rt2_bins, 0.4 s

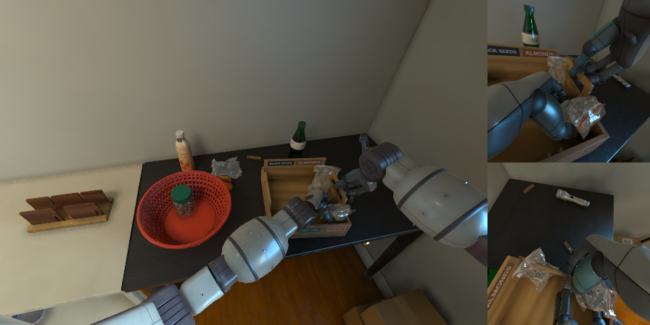R 752 -233 867, 19 56 -81, 23 -82 -52, 4, tips 22 43 153, 31 67 152, 6 68 152. L 686 -210 791, 10 -67 -74, -99 -16 1, 47, tips 20 -23 153, 29 -91 155, 6 -89 155. Base. Head 12 44. Camera 136 19 1528, 71 15 -69, 21 -98 0

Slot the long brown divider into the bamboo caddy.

0 128 128 126 128 128 128 255 128 128 128 127 127 127 128 127 128 129 127 128 127 127 132 182 128 124 128 128 127 128 128 134 128 128 128 128 128 128
